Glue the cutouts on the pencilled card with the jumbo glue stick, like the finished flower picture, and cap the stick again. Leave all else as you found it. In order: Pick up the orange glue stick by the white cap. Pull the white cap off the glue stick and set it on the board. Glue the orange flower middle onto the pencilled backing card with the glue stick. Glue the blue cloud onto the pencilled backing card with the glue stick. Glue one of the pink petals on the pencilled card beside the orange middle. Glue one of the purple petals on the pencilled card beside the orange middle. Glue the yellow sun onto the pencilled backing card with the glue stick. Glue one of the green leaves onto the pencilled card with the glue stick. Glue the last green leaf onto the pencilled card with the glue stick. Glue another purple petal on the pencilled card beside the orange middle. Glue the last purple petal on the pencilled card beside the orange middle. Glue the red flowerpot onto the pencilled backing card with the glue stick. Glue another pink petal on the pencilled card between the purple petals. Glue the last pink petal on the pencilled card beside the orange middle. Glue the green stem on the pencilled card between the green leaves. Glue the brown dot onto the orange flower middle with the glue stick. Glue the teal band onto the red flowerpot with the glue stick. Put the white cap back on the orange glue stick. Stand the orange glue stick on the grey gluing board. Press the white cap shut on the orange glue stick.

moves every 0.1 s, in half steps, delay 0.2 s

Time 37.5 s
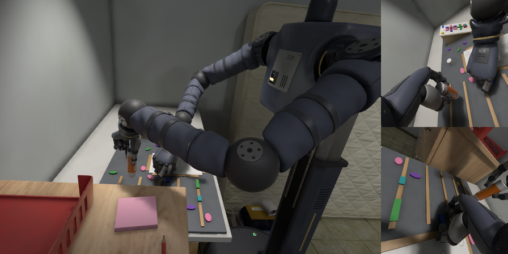C524 R492626416500600499453500412020t517523607i517571607m506544574r490540566l478539560e517552513 L463597400500600500544500410022t516470624i524433625m507433625r490457556l478458551e534549329

Rt501505499
R502502499t501505500i501495501
Ri500496500
R500500500i500495500
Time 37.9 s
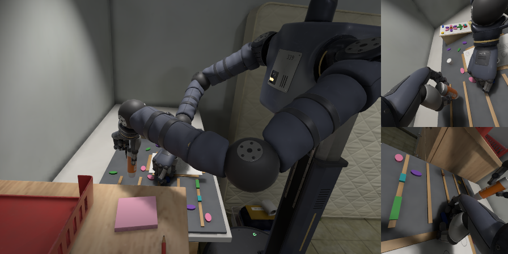C524 R492629416500600499453499411013t517527606i518567608m506544574r490540566l478539560e518553512 L463597400500600500544500410022t516470624i524433625m507433624r490457556l478458551e534549329

Rt500501500i500495500
Rt500502500i501495500
Rt500503500i501495500
Rt500504500i501495500
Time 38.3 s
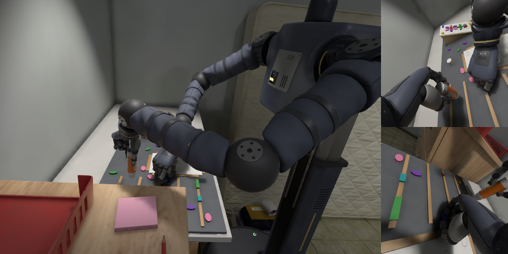C524 R492629416500600499453499412009t518529607i518562608m506544574r490540566l478539560e518553512 L463597400500600500544500410022t516470624i524433625m507433624r490457556l478458551e534549329

Rt500504500i500495500
Rt500500499i500499499
Rt500501498i500499498m500500498r500500498l501500498
Rt500502498i500497498m500500497
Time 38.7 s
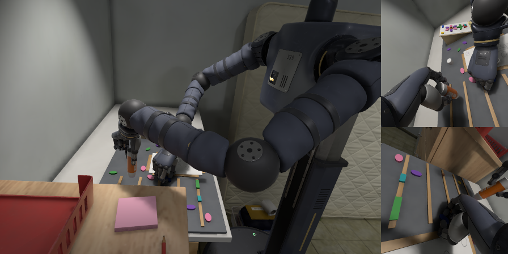C524 R492628416500600499453499412005t517531607i518558609m506544574r490540566l478539560e518553512 L463597400500600500544500410022t516470624i524433625m507433624r490457556l478458551e534549329

Rm500500497r500500497l501500497
Rm500500497
Rr500501498l500501498
hold
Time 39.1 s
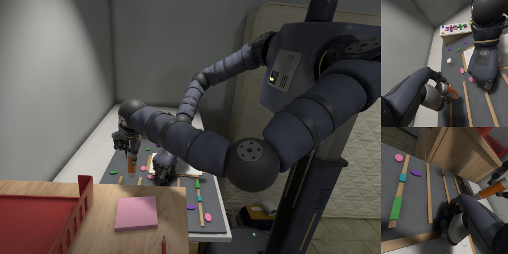C524 R492628416500600499453499412004t517532606i518558608m506544571r490540563l479539557e518553512 L463597400500600500544500410022t516470624i524433625m507433624r490457556l478458551e534549329

R500498500
R500494500
R500488500
R500482500
R500478500
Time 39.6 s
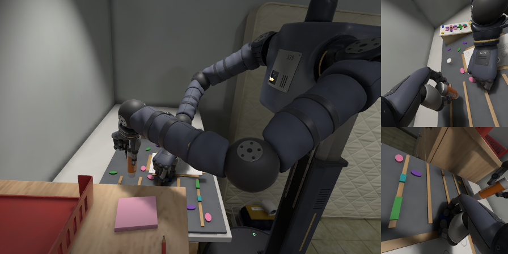C524 R492628416500600499453499411004t517532606i518558608m506544569r491541562l479540556e518553512 L463597400500600500544500410022t516470624i524433625m507433624r490457556l478458551e534549329

R501476502
R496476514502508499500
R489478525502518499500
R486486536500528500500
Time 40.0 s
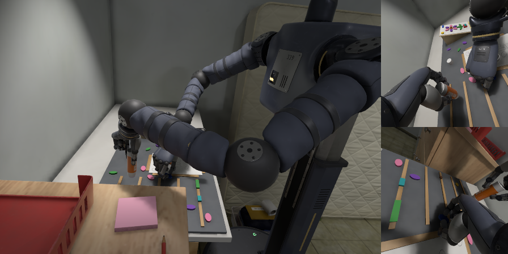C524 R492623416500600499453499412004t517532606i518558608m506544569r491541562l479540556e517551513 L463597400500600500544500410022t516470624i524433625m507433625r490457556l478458551e534549329

R483496544500532500500
R482500545500534500500
R480498546500534500500
R480498546501534502500e520500523
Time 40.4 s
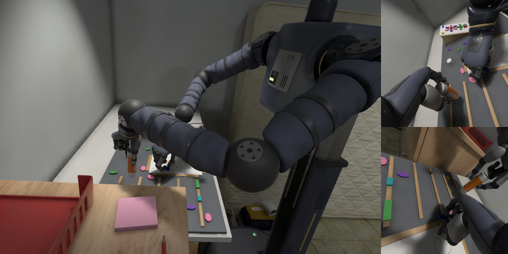C524 R489620424500600500437500422004t517532606i518558608m506544569r491541562l479540556e521552519 L463597400500600500544500410022t516470624i524433625m507433625r490457556l478458551e534549329

R482500545501534502500
R482500545500534500500
R483500547500534500500
R481500548500534500500 Lt502473490m499512496
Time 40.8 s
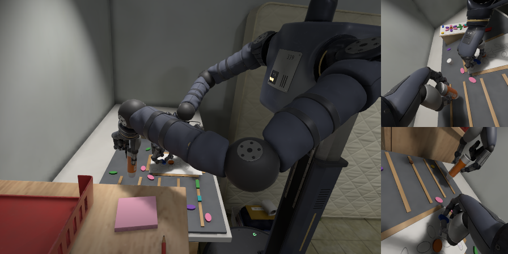C524 R484620434499600500419499441004t517532606i518558608m506544569r491541562l479540556e526552524 L463597400500600500544500410022t516470624i524433625m507433624r490457556l478458551e534549329

R480500546500534500500
R481498543500534500500
R482498545502534499500
R484500541502534499500
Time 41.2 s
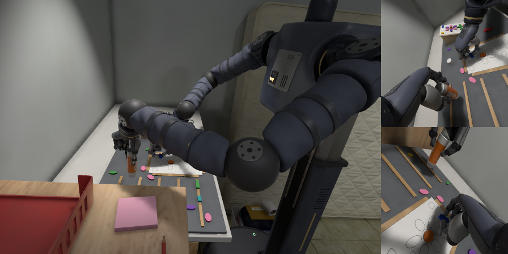C524 R480620445500600499405500467004t517532606i518558608m506544569r491541562l479540556e531553528 L463597400500600500544500410022t516470624i524433625m506433625r490457556l478458551e534549329

R486502536500532500500e504502503
R490508526500520500500e501500502
R493512516501508502500
R497510506
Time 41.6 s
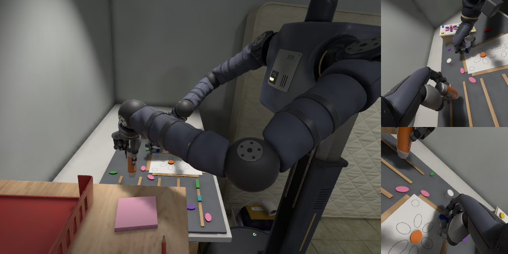C524 R476620454500600499400500491004t517532606i518558608m506544569r491541562l479540556e533554529 L463597400500600500544500410022t516470624i523433625m506433625r490457556l478458551e534549329

hold
hold
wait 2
R499506498502498495500
R499516498501494490500
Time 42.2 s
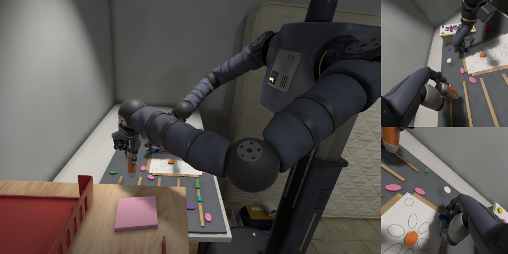C524 R475622455499600500400499493004t517532606i518558608m506544569r491541562l479540556e533554529 L463597400500600500544500410022t516470624i523433625m506433625r490457556l478458551e534549329

R499522498501494493500 Lm500513495
R500524500500496496500
R502520499
R502512499
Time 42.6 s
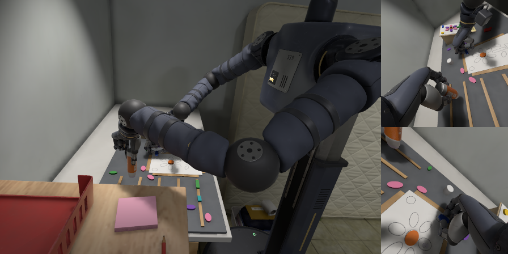C524 R475625455504600501401504490004t517532606i518558608m506544569r491541562l479540556e532554528 L463597400500600500544500410022t516470624i523433625m506433625r490457556l478458551e534549329

R500506500
hold
R501502502t500501500i500499500 L500500500
R501500502t500499500i500501500
